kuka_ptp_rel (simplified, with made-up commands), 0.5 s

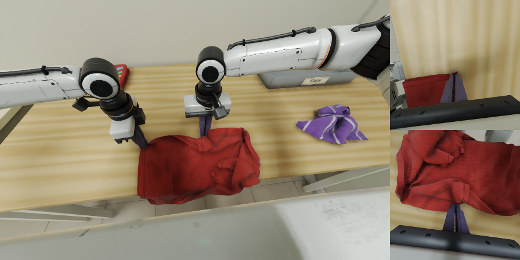R joints 99 26 -104 105 95 -78 -102, 420 -76 15, 0 0 -100, 1 100 0, 4. L joints 94 41 -98 115 90 -83 -12, 397 146 16, 0 0 -100, 100 7 0, 4. Torso joints 270. Base. Head -7 54. Camera 142 -9 429, 58 -7 -81, -12 -99 0

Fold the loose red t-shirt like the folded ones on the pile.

R: PTP_REL {A1 2.29, A2 -0.26, A3 1.21, A4 -3.12, A5 3.05, A6 -2.33, A7 0.81}
R: GRIP(6.4)
L: PTP_REL {A1 1.26, A2 0.29, A3 1.20, A4 -0.32, A5 1.73, A6 -1.46, A7 -0.71}
L: GRIP(6.3)
